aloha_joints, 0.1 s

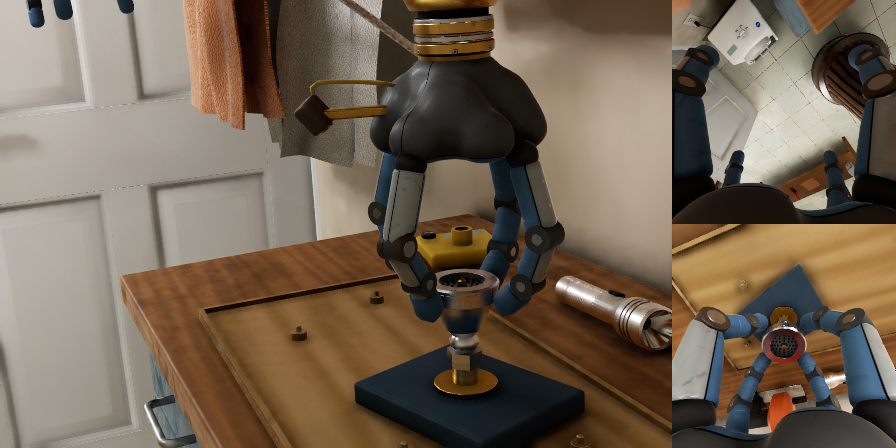R joints 42 95 -108 91 95 -72 12, 738 -251 118, 0 1 -100, 81 58 0, 64, tips 0 -42 179, 42 0 179, 0 41 179, -41 0 179. L joints -29 104 75 139 -108 -93 -6, 382 452 348, 7 -3 -100, 27 -96 5, 195, tips 0 110 179, 110 0 179, 0 -110 179, -110 0 179. Torso joints 386. Camera 519 -906 355, 18 95 -26, 98 -20 -7
[-0.506, 1.814, 1.301, 2.434, -1.880, -1.616, -0.112, 1.00, 0.000, 0.110, 0.179, 0.110, 0.000, 0.179, 0.000, -0.110, 0.179, -0.110, 0.000, 0.179, 0.741, 1.654, -1.883, 1.592, 1.655, -1.253, 0.204, 0.33, 0.000, -0.042, 0.179, 0.042, 0.000, 0.179, 0.000, 0.041, 0.179, -0.041, 0.000, 0.179, 0.386]

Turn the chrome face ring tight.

[-0.505, 1.810, 1.310, 2.437, -1.871, -1.613, -0.114, 1.00, 0.000, 0.110, 0.179, 0.110, 0.000, 0.179, 0.000, -0.110, 0.179, -0.110, 0.000, 0.179, 0.741, 1.635, -1.873, 1.590, 1.632, -1.268, -0.193, 0.33, 0.000, -0.042, 0.178, 0.042, 0.000, 0.178, 0.000, 0.041, 0.179, -0.042, 0.000, 0.178, 0.391]
